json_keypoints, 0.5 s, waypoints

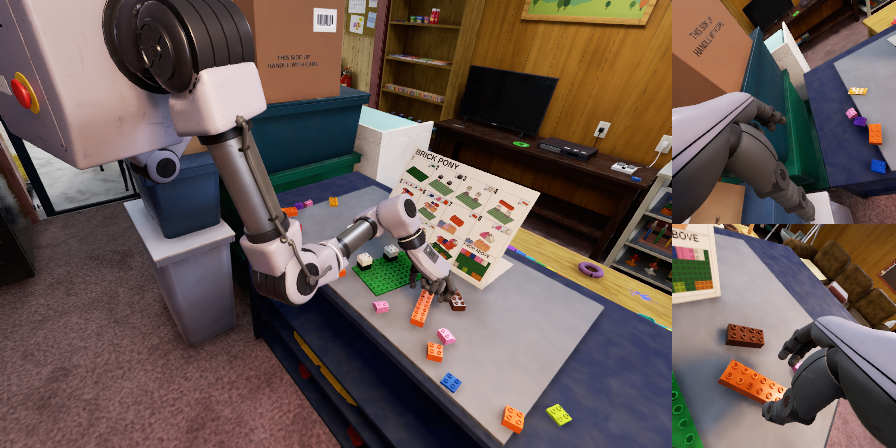R 414 -475 78, 0 -1 -100, 5 -100 1, 58, tips 15 10 125, 24 83 125, 5 83 125, -11 40 66, -27 38 59. L 470 275 352, 0 0 -100, -100 0 0, 96, tips 15 12 123, 26 -105 124, 5 -106 125, -16 -106 122, -40 -102 103. Base. Camera -233 -596 642, 72 45 -53, 56 -83 5
{"right": {"points": [414.2, -474.1, 198.1, 412.3, -436.0, 77.9, 416.5, -513.6, 78.3], "thumb": [15.1, 10.4, 124.6], "index": [23.8, 83.1, 125.1], "middle": [5.0, 83.1, 124.9], "ring": [-11.3, 39.8, 66.0], "little": [-27.1, 37.7, 59.3]}, "left": {"points": [469.9, 274.9, 472.4, 412.0, 274.9, 352.4, 528.0, 274.9, 352.5], "thumb": [15.0, 12.0, 123.1], "index": [25.9, -105.4, 124.4], "middle": [5.0, -106.2, 125.3], "ring": [-16.1, -106.3, 121.7], "little": [-39.7, -102.0, 103.2]}, "base": [0.0, 0.0, 0.000]}

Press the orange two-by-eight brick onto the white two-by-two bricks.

{"right": {"points": [415.2, -474.8, 181.8, 410.0, -436.4, 61.8, 419.6, -513.4, 61.9], "thumb": [14.9, 10.8, 124.5], "index": [23.8, 82.4, 125.0], "middle": [5.0, 82.6, 124.9], "ring": [-11.5, 39.8, 66.1], "little": [-27.1, 37.8, 59.1]}, "left": {"points": [469.7, 274.9, 472.3, 411.8, 274.9, 352.3, 527.8, 274.9, 352.4]}}
